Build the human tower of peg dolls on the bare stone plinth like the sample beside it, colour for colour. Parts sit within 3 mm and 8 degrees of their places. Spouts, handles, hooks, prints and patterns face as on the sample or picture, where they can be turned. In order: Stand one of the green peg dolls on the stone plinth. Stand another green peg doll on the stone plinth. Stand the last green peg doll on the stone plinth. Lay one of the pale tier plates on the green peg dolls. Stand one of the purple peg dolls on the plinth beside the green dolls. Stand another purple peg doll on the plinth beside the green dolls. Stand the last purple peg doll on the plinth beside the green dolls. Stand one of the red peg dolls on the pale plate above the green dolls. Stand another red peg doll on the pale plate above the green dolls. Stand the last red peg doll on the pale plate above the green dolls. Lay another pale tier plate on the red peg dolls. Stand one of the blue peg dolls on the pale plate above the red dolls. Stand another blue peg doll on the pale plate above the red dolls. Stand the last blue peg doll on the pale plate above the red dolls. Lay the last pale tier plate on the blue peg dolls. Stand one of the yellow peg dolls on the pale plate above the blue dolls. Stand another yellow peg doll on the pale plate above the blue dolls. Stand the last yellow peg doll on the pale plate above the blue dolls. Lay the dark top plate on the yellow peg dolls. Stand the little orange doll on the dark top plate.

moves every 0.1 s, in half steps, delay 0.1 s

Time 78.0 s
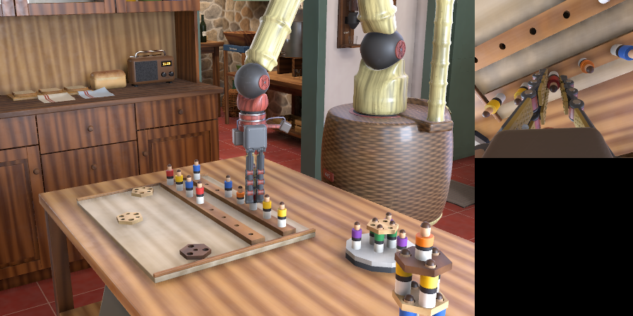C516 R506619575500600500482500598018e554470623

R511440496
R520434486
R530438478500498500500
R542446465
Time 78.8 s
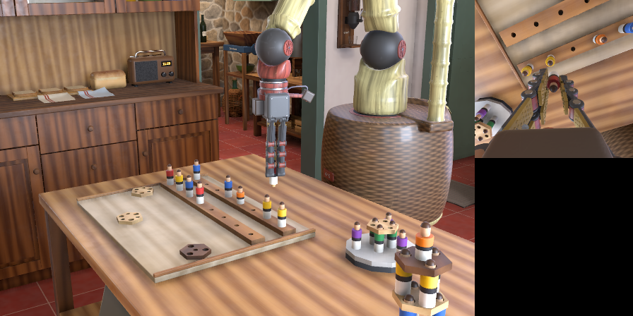C516 R520599563500600500480500598018e567459625

R582480433498494500500
R586486430498494498500
R586490430498494498500
R584492430500494498500
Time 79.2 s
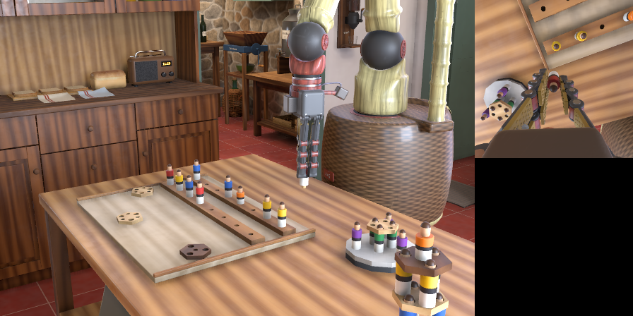C516 R537595549499600500476500597018e575458620

R586492430500494498500
R586492430498494498500
R586494430498494498500
R586496432498494498500
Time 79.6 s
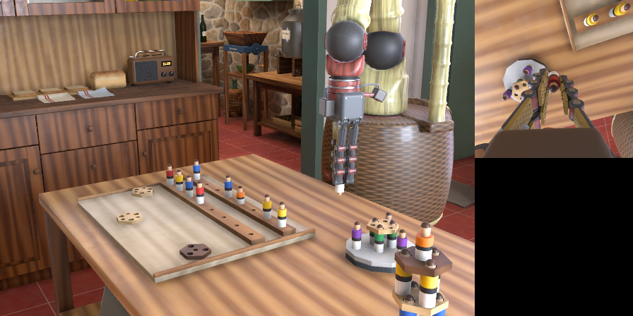C516 R554594534499600500472499596018e582460613

R582496433
R573496438498496500500
R561498449
R544502467
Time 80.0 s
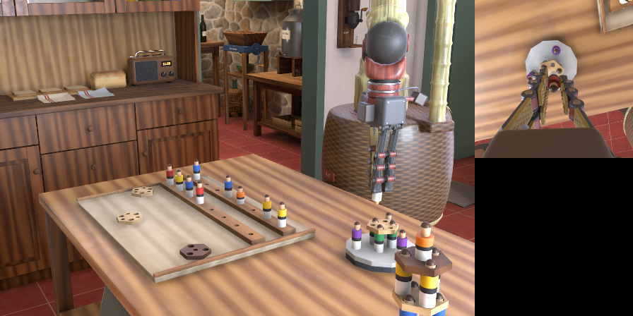C516 R570594520499600500469500595018e589464605

R527502482500500498500
R511500494
hold
hold
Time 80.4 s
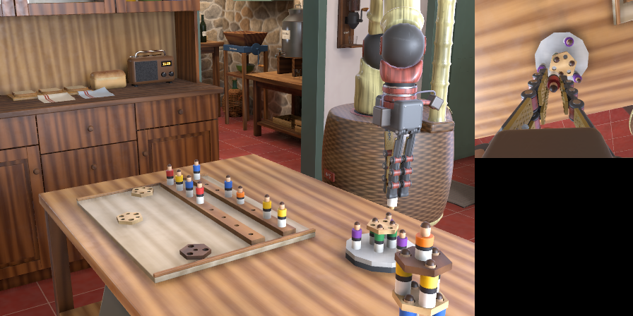C516 R575595516500600500469500595018e592466601

hold
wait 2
R502506502
R501520504
R501538504
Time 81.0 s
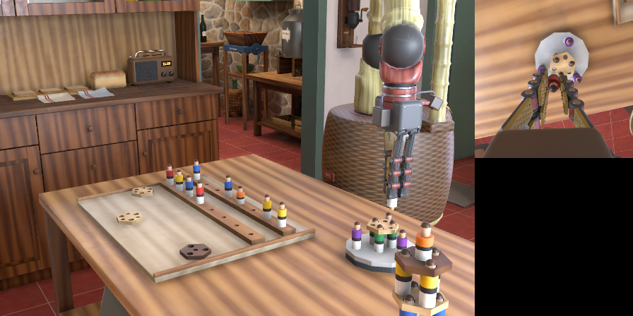C516 R575596516500600500469500595018e592466601

R501544504
R503538504
R503526504
R501514504
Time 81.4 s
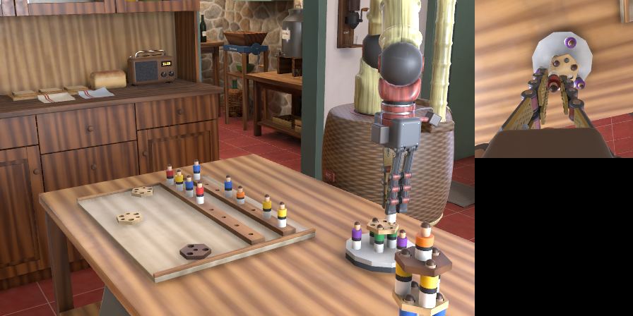C516 R575605516500600500469500595018e591471598

R501508504
hold
hold
hold
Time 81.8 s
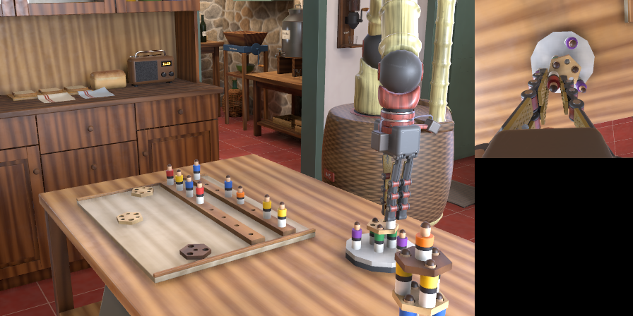C516 R575608516500600500469500595018e591472597

hold
hold
hold
hold
R501496504500500500510
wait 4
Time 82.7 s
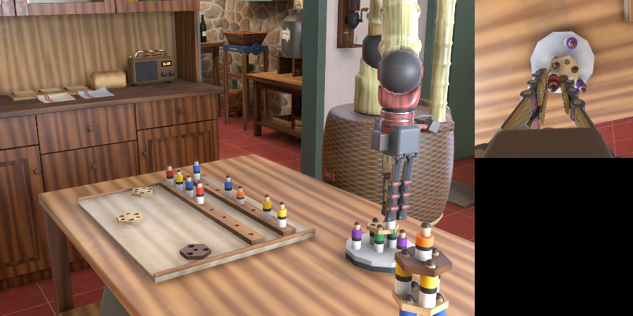C516 R575607516500600500469500595023e591472597

hold
R501490504
R500480502
R500462502
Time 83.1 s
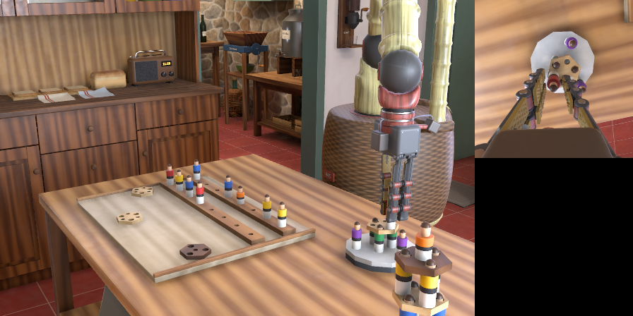C516 R575607516500600500469500595028e591472597

R501444504
R492440510500498500506
R474450524
R449466539500494500500
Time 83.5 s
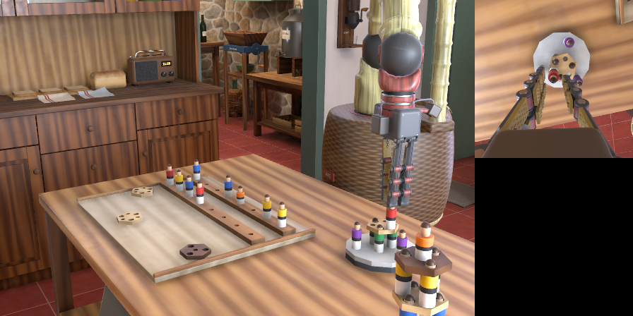C516 R574598517500600500468500595028e591467601

R427478553500490500500
R413488566500486502500
R408496571500484502500
R406504572500484502500
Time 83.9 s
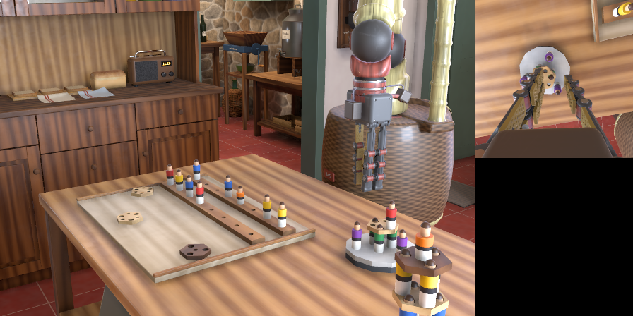C516 R561593526500600500462500593034e586462608

R406508570500482500500
R406510570500482500500
R406510572502480502500
R404510572500480502500
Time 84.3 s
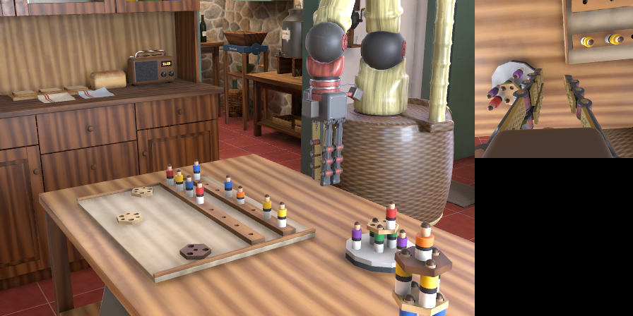C516 R541595541501600499451501587034e577460615

R406512572500480502500
R406512572500480502500
R406510570502480502500
R406510570500480502500
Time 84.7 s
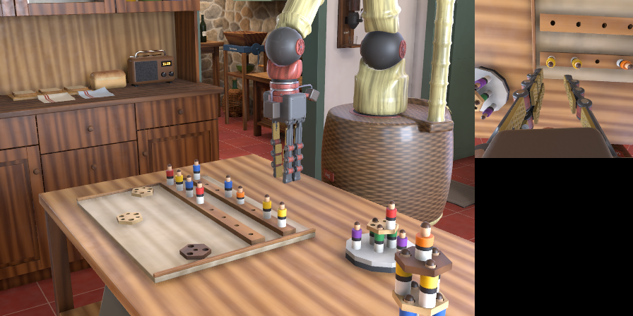C516 R521598555501600499439501579034e567461621

R406512570500482502500
R406512572500482502500
R406512570501482504500
R406512570501482504500
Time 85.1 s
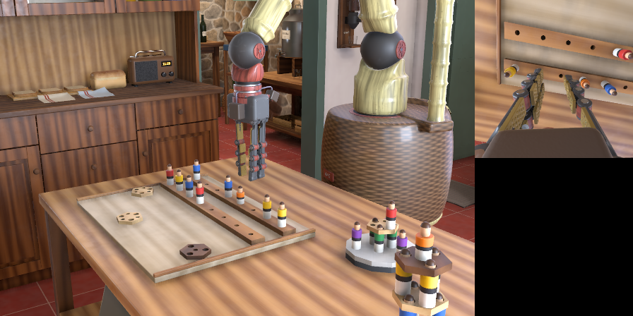C516 R501602569501600499429501570034e557463626

R406512570500484502500
R411512567500486502500
R420514559500488502500
R442512546502492502500
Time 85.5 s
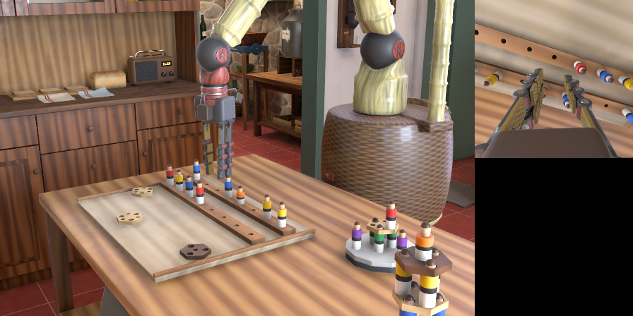C516 R482605583501600499421501561034e546467631

R463510530
R483506516
R495502507
hold
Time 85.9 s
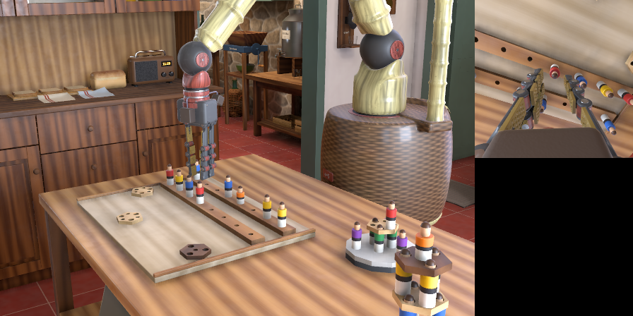C516 R473608590501600500419501558034e541471633

hold
R500504502
R500512502
R500528502
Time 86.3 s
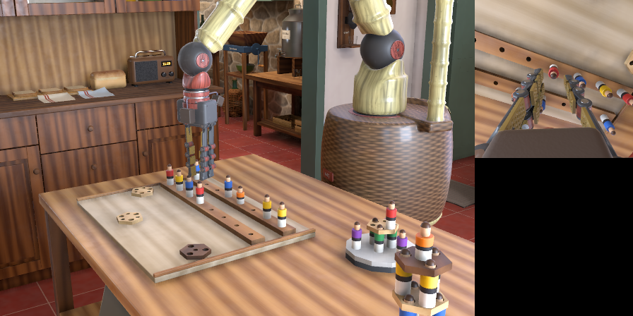C516 R472608590500600500419500558034e540471633

R500536502
R501538504
R501532504498500500466
R503522504
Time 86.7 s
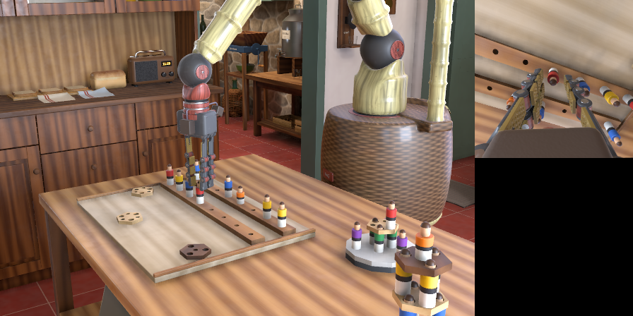C516 R472616590500600500419500558034e538475631

R502514502
R502506502
hold
hold
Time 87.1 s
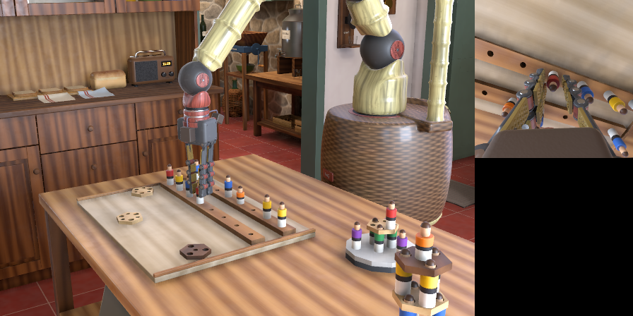C516 R472620590500600500419500558023e536478631

hold
hold
hold
R500484502
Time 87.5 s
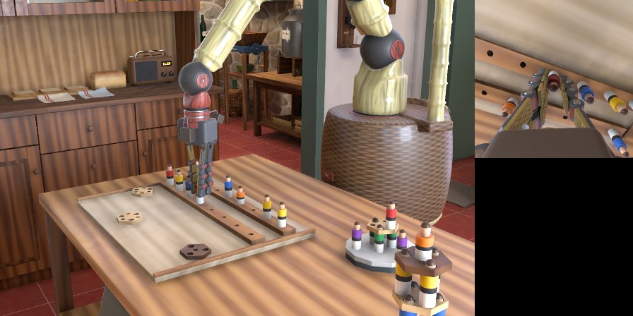C516 R472620590500600500419500558018e536478631

R502472502
R513456495500498500500
R530450486
R551444467500494502500
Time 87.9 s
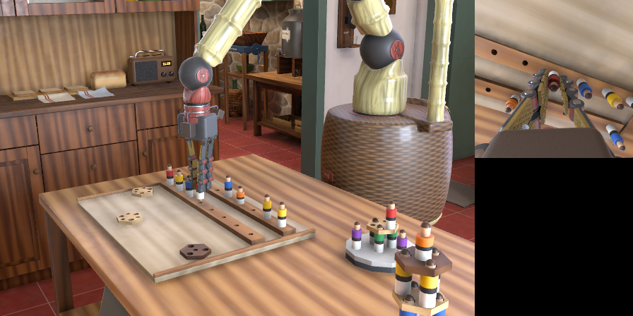C516 R473616589501600500419501558018e538475631

R573450455500490500500
R589456447500488500500
R595462444500486498500
R598468442500484498500
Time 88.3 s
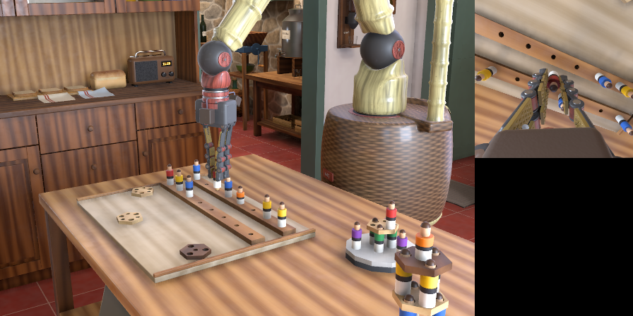C516 R486606581499600500415499553018e549467630

R598472442500482498500
R598474442500482498500
R598474442500482498500
R600474441500482498500
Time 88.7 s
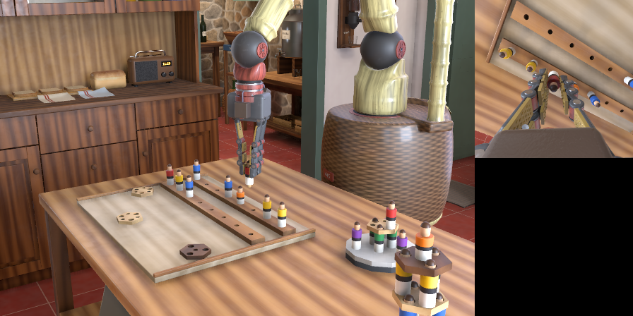C516 R506600568499600500409499542018e561461626

R600476439500480498500
R600474439498480498500
R598476440498480498500
R598474442500480498500
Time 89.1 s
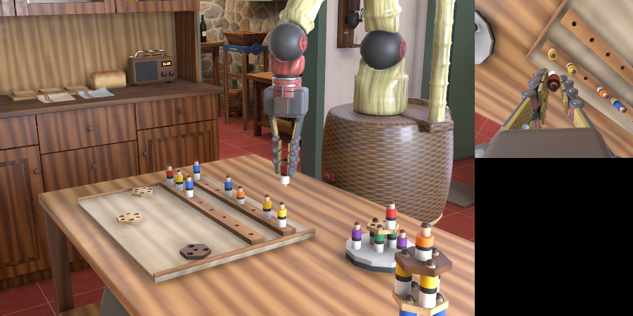C516 R527596555499600500405499530018e572458622

R600474439500480498500
R600474439500482498500
R600476439500484498500
R598476442500484498500
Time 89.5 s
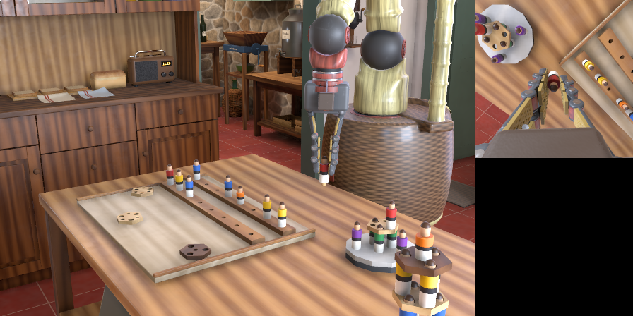C516 R547591543499600500401499516018e581457618

R596478442498484498500
R589480445498486498500
R576486454498490498500
R553492469500494498500
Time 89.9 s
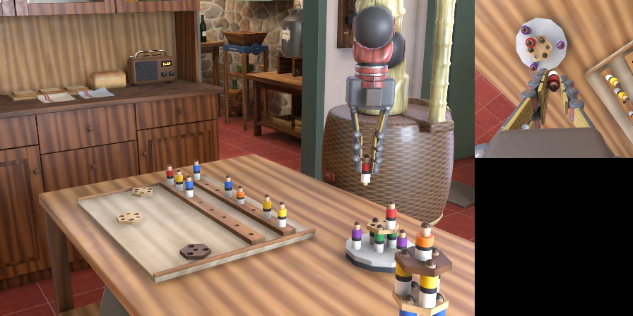C516 R567587530499600500400499505018e590457613

R533498483
hold
R504496499
hold
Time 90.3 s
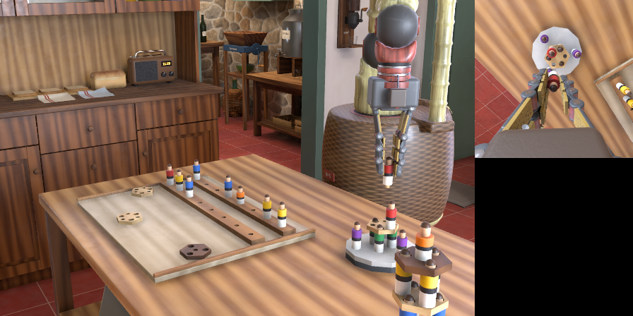C516 R575587525500600501400500503018e593458611

R503496504
hold
hold
R500508502
